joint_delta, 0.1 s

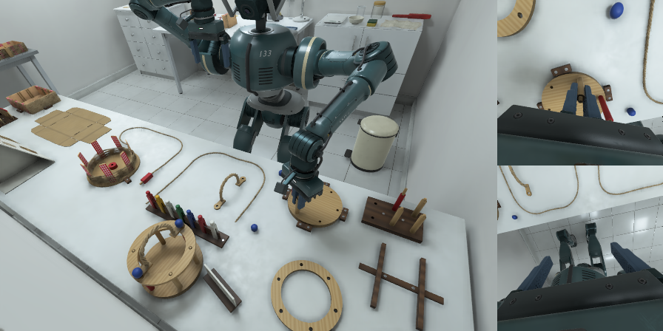R joints 140 28 -90 108 -41 98 -97, 281 -66 1105, 0 0 -100, 0 -100 0, 110. L joints -59 136 41 79 118 -70 -10, 530 350 844, 0 0 -100, -51 -86 0, 12. Torso joints 265. Base. Camera 955 458 1407, -61 -38 -69, -47 88 -7

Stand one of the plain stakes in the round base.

L500500500500500500500520 B500500500
